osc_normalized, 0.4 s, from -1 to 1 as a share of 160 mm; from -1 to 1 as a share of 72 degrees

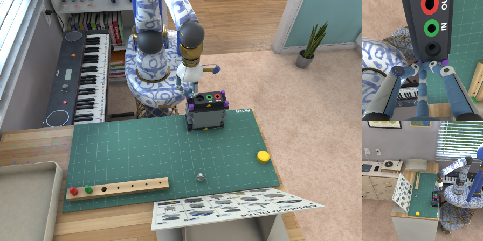R 324 127 171, 0 1 -100, 79 -61 -1, 0, tips 0 -6 145, 7 4 145, -7 5 146. Base. Camera 959 6 873, -59 9 -81, 12 99 2

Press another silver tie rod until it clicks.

[0.001, 0.009, 0.090, 0.000, 0.001, -0.004, 1.00, 0.000, 0.039, -0.016, -0.062, -0.046, -0.035, 0.049, -0.036, -0.039, 0.000, 0.000, 0.000]
